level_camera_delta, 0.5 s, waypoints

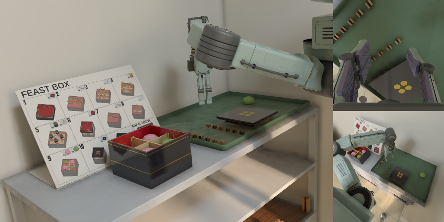R 99 330 1282, 0 100 -1, -9 1 100, 60. Base. Camera 458, -3 28 96, 100 10 0

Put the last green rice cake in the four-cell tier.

R619516656501494500500 B500500500
